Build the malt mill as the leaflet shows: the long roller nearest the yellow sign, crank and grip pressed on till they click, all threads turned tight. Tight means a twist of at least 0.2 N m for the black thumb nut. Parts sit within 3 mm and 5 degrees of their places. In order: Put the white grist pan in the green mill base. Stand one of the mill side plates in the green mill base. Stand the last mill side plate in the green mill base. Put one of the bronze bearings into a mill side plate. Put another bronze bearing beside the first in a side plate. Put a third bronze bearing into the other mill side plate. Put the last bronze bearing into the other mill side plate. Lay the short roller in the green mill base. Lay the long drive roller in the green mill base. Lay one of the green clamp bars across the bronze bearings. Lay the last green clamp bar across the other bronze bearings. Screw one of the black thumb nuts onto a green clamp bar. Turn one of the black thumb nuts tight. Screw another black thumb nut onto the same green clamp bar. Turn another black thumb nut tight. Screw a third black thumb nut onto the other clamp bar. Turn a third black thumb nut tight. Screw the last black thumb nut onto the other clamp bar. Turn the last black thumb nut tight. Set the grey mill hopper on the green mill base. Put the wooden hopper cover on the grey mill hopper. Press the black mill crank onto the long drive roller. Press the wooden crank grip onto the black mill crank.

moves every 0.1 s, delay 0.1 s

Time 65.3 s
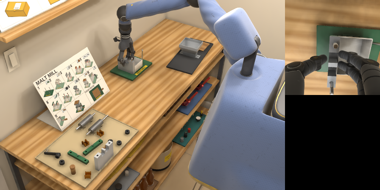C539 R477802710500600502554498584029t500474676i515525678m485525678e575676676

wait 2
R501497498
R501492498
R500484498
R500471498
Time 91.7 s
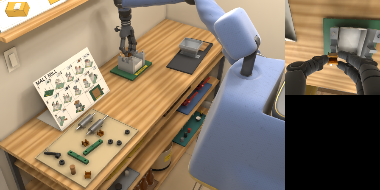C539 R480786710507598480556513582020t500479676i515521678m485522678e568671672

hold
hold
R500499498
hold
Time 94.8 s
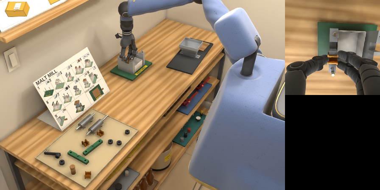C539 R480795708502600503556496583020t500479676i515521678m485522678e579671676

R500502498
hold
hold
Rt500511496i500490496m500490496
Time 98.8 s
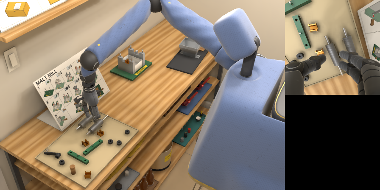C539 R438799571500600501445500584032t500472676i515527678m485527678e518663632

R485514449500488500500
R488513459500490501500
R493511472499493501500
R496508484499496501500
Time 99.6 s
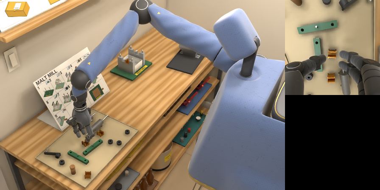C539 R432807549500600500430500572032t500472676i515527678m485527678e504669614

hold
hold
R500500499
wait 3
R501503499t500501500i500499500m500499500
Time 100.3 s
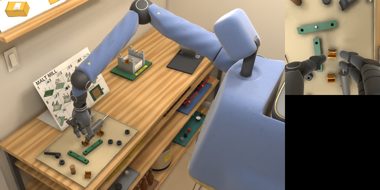C539 R432807549500600500430500572032t500472676i515527678m485527678e504670614

R501508499t500504499i500496499m500496499
R501514499t500501500i500499500m500499500
R501518499t500504499i500496499m500496499
R501516499t500499501i500501501m500500501
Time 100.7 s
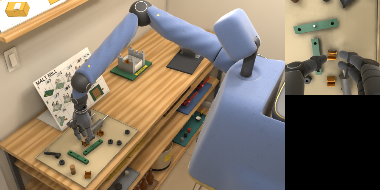C539 R432812549500600500430500572028t500474676i515525678m485525678e503672614

R500510499
R500504499
Ri500501500
hold
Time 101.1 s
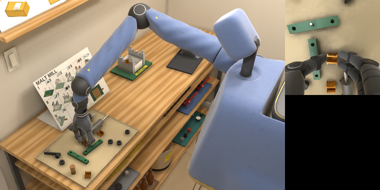C539 R432816549500600500430500572029t500474677i515525678m485525678e502676614

hold
Rt500505500i500494500m500494500
hold
Rt500505500i500494500m500494500
Rt500504499i500498499m500497499
Rt500510496i500493497m500492497
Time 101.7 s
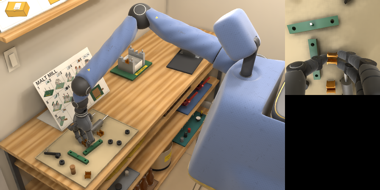C539 R432816549500600500430500572022t500476677i515522679m485522679e502676614

Rt500516493i500489495m500488495
R501496499t500514494i500490496
R501489499t500516494i500488496m500486495
R502480504501502500500t500517494i500487496m500485495
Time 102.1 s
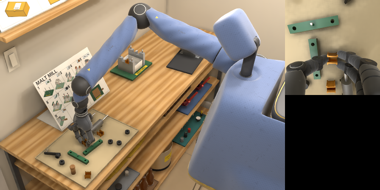C539 R432816549500600500430500572020t500478676i515521678m485521678e502675614

R504471514500504501500
R509468529500507501500e521480524
R514471546500511501500e529481534
R516475556500513501500
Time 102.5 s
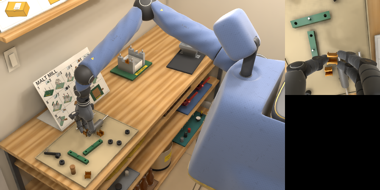C539 R434804558498600500436499577020t500478676i515520678m485521678e508668620

R517479560499514502500
R516480560499514502500
R517482560499514501500
R517484559500514501500t500515494i500488496m500486495
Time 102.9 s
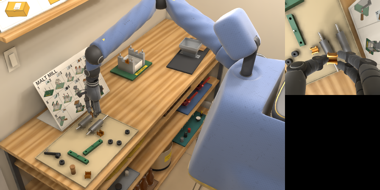C539 R441795585495600499454499589020t500478676i515520678m485521678e525662639

R517485560500515502500
R517485560499515502500e542497531
R518486561499514502500
R517486561499514502500
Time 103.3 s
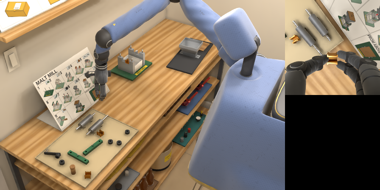C539 R448789612492600499475499597020t500478676i515520678m485521678e544661655

R517487561499515501500
R517488561499515501500
R517489560499514502500e537504519
R517489560499514502500e535504517
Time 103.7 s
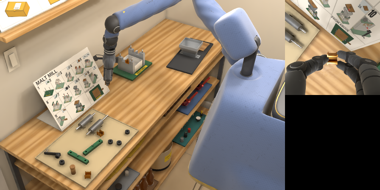C539 R455785640489599498497501600020t500478676i515520678m485521678e562661666

R518489561499515502500e534506516
R518491561499515502500e531508514
R517493561499514502500e528509512
R517493562498515502500e525510511
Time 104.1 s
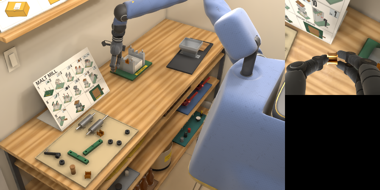C539 R463781667486599498519504598020t500478676i515520678m485521678e578663673

R518494562498515502500
R518497562498514502500
R518501561498514502500
R516506554499513502500
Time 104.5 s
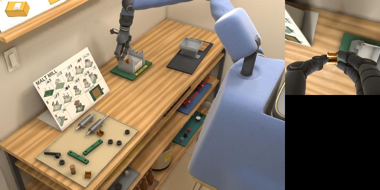C539 R470780695483598497539510592020t500478676i515520678m485521678e589667678

R513511545499511501500
R508512531500508501500
R504512514
R502507503501502500500e495504500
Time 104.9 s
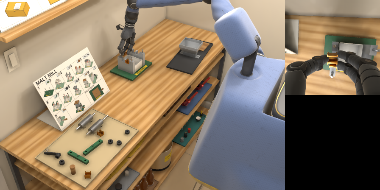C539 R474786713481598498552512585020t500478676i515521678m485521678e593673680

R500502499
R500499499
hold
hold
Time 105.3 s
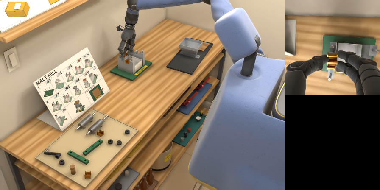C539 R475787713481598498553512584020t500478676i515521678m485521678e592674680

hold
hold
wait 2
R500497497
hold
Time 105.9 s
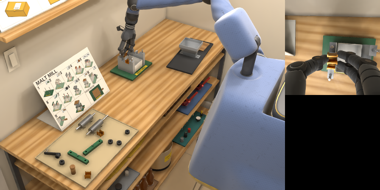C539 R474788713481598498553512584020t500478676i515521678m485521678e592674680

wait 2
R501499499
R501501498499501501500
R501503498499502501500
R501504499499502501500
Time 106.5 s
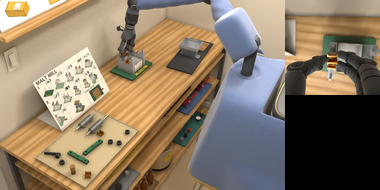C539 R474788713480598498553512584020t500478676i515521678m485521678e593674681

R501503499
R501502498
R500501498
R500500498
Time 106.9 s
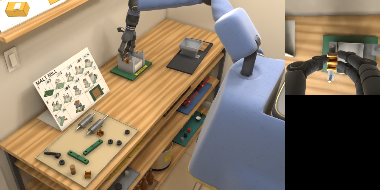C539 R475790713480598497555514583020t500478676i515521678m485521678e594676681

R500499497500501500500
R500499496500501499500
R499499497501500495500
R497500497502500491500
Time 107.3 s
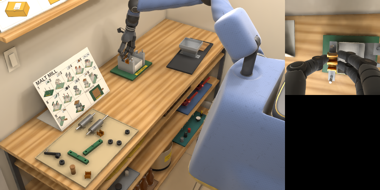C539 R475791712480598497555514582020t500478676i515521678m485521678e593676681

R496502497502501489500
R497503498502501489500
R498504499502500491500
R498506499502500493500
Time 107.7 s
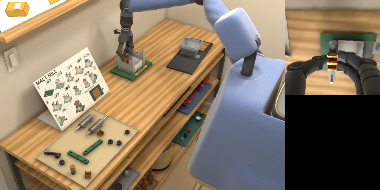C539 R474792712494600500557503582020t500478676i515520677m485521678e579673677

R499506499t500517494i500488496m500485495
R501504498501500498500
R502503498
R501504498
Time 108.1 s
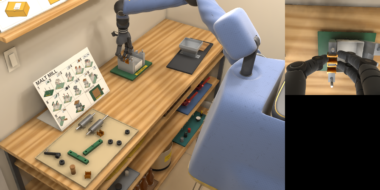C539 R473795713501600502557498582020t500478676i515520678m485521678e572674674

R500503498
hold
Rt500515494
hold
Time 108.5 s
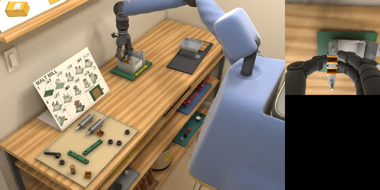C539 R473797712501600502557498582019t500479676i515521678m485521678e571675674

hold
R501498498t500508497i500494498m500493497
Rt500501500i500499500m500499500
Rt500499500i500501500m500501500
Rt500497500i500503500m500502500
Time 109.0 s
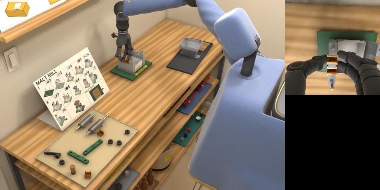C539 R473797712501600502557498582021t500478676i515521678m485522678e571675674

Rt500496500i500503500m500503500
Rt500495500i500504500m500505500
Rt500497500m500504500
Rm500502500
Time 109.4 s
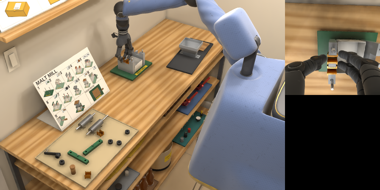C539 R473797712501600502557498582029t500473677i515525678m485525679e571675674

hold
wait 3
R500495499
R500489499
R500478495500501500500
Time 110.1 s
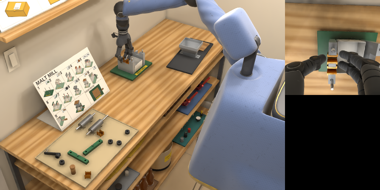C539 R473796712501600502557498582032t500472677i515527678m485527679e571674674

R500466489
R497464474500503500500
R493470454500506500500
R490481440500507500500
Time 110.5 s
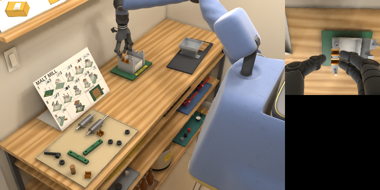C539 R473784707501600502559498581032t500472677i515527678m485527679e574668674

R490491435499507500500e494494496
R490498433499508500500
R489500432499508500500
R490502432499508500500
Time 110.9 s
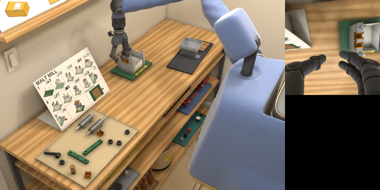C539 R469780680500600502568498573032t500472677i515527678m485527679e574664672

R490504433499508500500
R490505432499508500500e477504492
R489506432499508500500e474504490
R489506433499508500500e472495485
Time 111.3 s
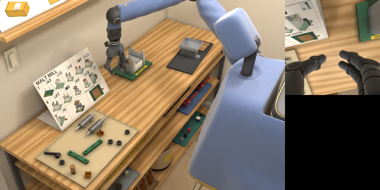C539 R465782652500600502576498565032t500472677i515527678m485527679e567665669

R490506433498508500500e470492482
R490505433499508500500e469497482
R490507433499508500500e468506484
R490508434499508500500e467509483
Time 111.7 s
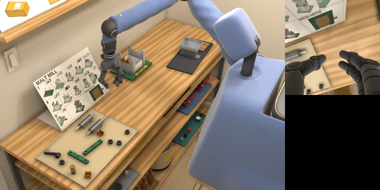C539 R460785623501600502584498555032t500472677i515527678m485527679e554662662

R490508434499508500500e465509480
R490508433499508500500e464510478
R490507433499507501500e463510475
R490508433499507501500e463511473
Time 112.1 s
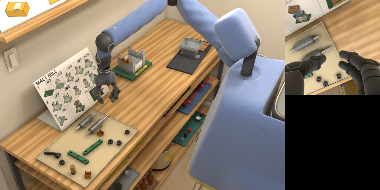C539 R456789594501600501590499544032t500472677i515527678m485527679e538665652

R491509434499508500500
R490508434499508500500
R490509434500508501500
R490509434500508501500e463507459
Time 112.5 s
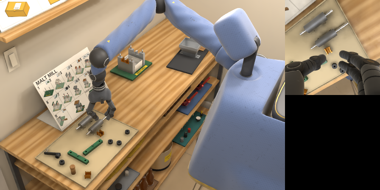C539 R452793566501600501594499533032t500472677i515527678m485527679e521669638

R491510434499508500500e465495452
R491510434499507500500e467499452
R491511434499507501500e468511454
R490511435499508501500
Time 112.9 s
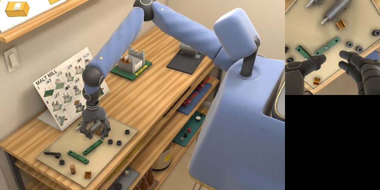C539 R448797537501600501598499521032t500472677i515527678m485527679e506669617

R490512436500508501500
R491512440500507501500
R493511449499506501500
R495510462499504501500
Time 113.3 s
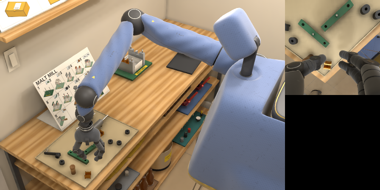C539 R444803510500600501600499510032t500472677i515527678m485527679e493677596

R497509477500503500500
R499505489
R500501496
R501499499499500501500
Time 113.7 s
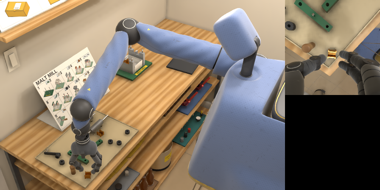C539 R442807498501600501600499505032t500472677i515527678m485527679e489681587

hold
hold
hold
hold
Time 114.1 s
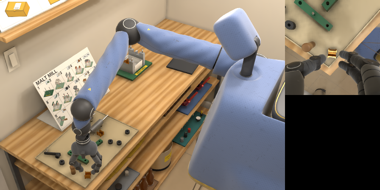C539 R442807498500600500600500505032t500472677i515527678m485527679e489682587

R501500501
hold
hold
hold
R501503499500502500500t500501500i500499500m500498500
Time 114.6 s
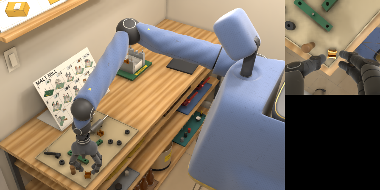C539 R442807498500600500600500505032t500472677i515527678m485527679e489682588

R501507499500504500500
R500513500e498509498
R500518500501502500500
R501516499
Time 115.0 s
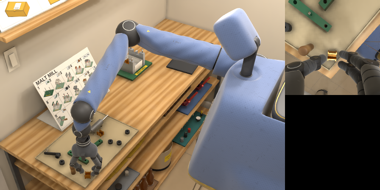C539 R442812499500600500600500501030t500473677i515526678m485526679e489684587

R501510498
hold
hold
hold
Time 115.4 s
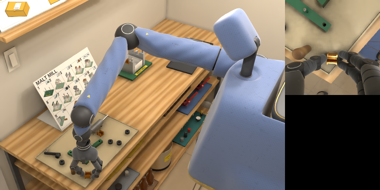C539 R442816498500600500600500500030t500473677i515526678m485526679e488687586

Rt500504500i500495500m500495500
Rt500505500i500494500m500494500
Rt500505500i500494500m500494500
Rt500503499i500498499m500497499
Rt500509496i500493497m500493497
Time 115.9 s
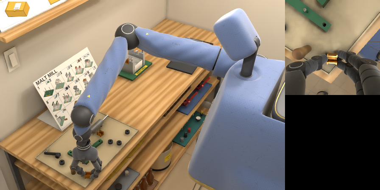C539 R442816498500600500600500500023t500476677i515522679m485522679e488687586

Rt500515493i500489495m500488495
Rt500516493i500488495m500487495
R501493500t500516494i500487496m500487495
R502486504500501500500
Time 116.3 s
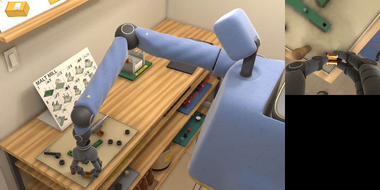C539 R442816498500600500600500500020t500478675i515521677m485520678e488687586

R504479516499504501500
R507476530499508501500
R510476546499512501500
R513479556499514501500e526488553
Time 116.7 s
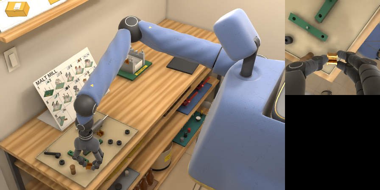C539 R444807508499600499600501491020t500478676i515520678m485520678e491683595

R514481561499515501500e531489557
R515483563500516501500e534492557
R515485562500516501500e536495554
R514486561499516501500e539495552
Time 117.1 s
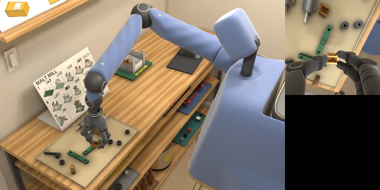C539 R449800535496600499595503469020t500478676i515520678m485520678e504678619

R513486562499516501500e541496550
R513486562499516501500e543497547
R514487561499516501500e545499545
R514488562499516501500e547499542
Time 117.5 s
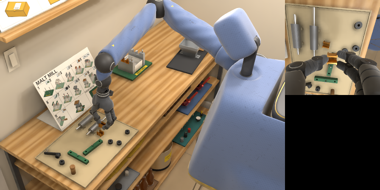C539 R455794563493600498584505446020t500478676i515520678m485520678e523675642

R514488562499516501500e547499538
R514488562498516500500e549499536
R514488562498516501500
R514489562499516501500
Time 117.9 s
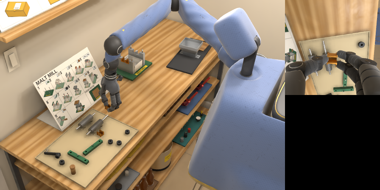C539 R461789591491600496569504427020t500478676i515520678m485520678e544674660

R514489562499517501500
R514489562498516501500e547503523
R514490562498516501500e546502520
R514490562498516501500e545504518
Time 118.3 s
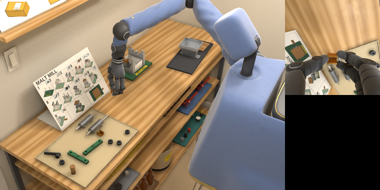C539 R466785618488599495549502413020t500478676i515520678m485520678e566676672

R514490563498516501500e541506515
R514490563498516501500e539507513
R514491562498517501500e536507511
R514491562498516501500e533507509
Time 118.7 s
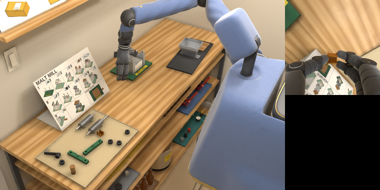C539 R472782647486599494526498403020t500478676i515520678m485520678e585677679

R514491562498516501500e531507508
R514493562498516501500e526507506
R514494563497516501500e522507505
R515494563497516501500e518507504
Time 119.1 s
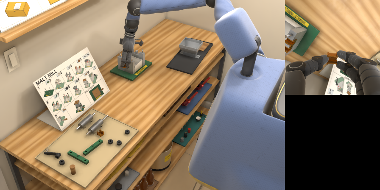C539 R478779675483598494502494400020t500478676i515520678m485520678e599679683

R515495562498516501500e514507503
R514496562498517501500e509506502
R514497563497517501500
R514499563497516501500
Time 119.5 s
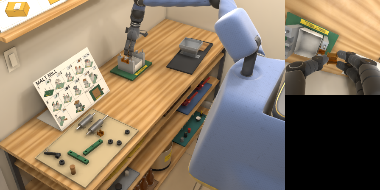C539 R483778703480598492477488403020t500478676i515520678m485520678e606682684

R514503562497516500500
R513506559498515500500
R511511550498513501500e487509500
R509516538499510501500
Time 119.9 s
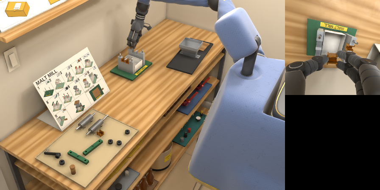C539 R489781730478597491456482412020t500478676i515520678m485520678e605685685

R505514522500506500500
R502511508501503500500
R500506500
R500501498
